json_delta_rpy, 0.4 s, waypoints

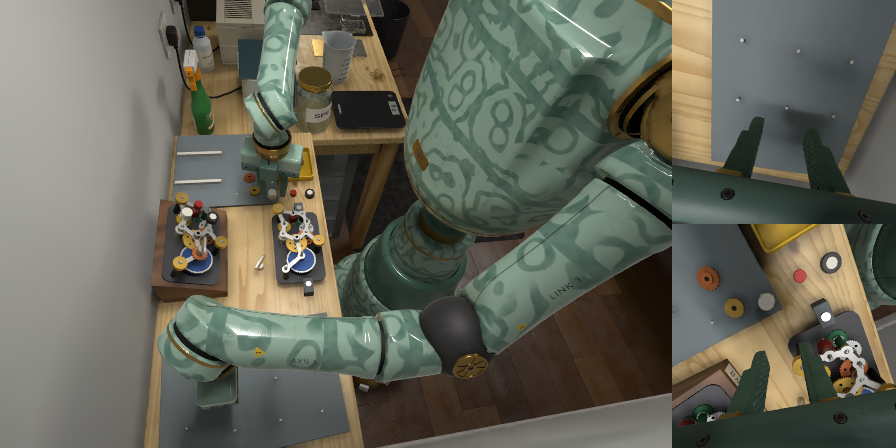R 393 -95 95, 1 1 -100, -94 33 -1, 31. L 516 260 99, 0 0 -100, 8 100 0, 40. Base. Camera 449 394 731, -22 -50 -84, -97 23 12

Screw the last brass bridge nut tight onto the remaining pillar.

{"right": {"position": {"x": 35.6, "y": -57.8, "z": -46.0}, "rotation": {"roll": -0.4, "pitch": 0.1, "yaw": 11.2}}, "left": {"position": {"x": -0.3, "y": 0.4, "z": 0.1}, "rotation": {"roll": -0.1, "pitch": 0.0, "yaw": -0.6}}, "base": {"forward": 0.4, "left": 0.0, "turn_left": 0.0}}
